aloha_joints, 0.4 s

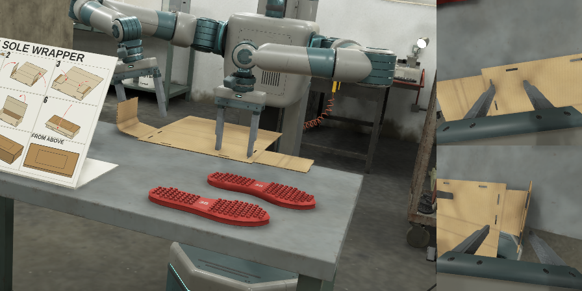R joints 103 56 -103 117 -74 70 54, 524 -221 858, -2 31 -95, 6 -95 -31, 110. L joints 94 28 -93 104 -87 88 -101, 578 89 835, 0 0 -100, 5 -100 0, 80. Torso joints 561. Base. Camera 2040 568 1278, -90 -33 -27, -37 92 12
[1.639, 0.483, -1.616, 1.815, -1.519, 1.543, -1.756, 0.62, 1.806, 0.970, -1.797, 2.045, -1.291, 1.220, 0.951, 0.86, 0.561, 0.000, 0.000, 0.000]

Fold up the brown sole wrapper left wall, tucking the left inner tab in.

[1.622, 0.484, -1.627, 1.814, -1.535, 1.529, -1.759, 0.62, 1.724, 1.043, -1.726, 2.020, -1.087, 1.051, 0.785, 0.86, 0.559, 0.000, 0.000, 0.000]
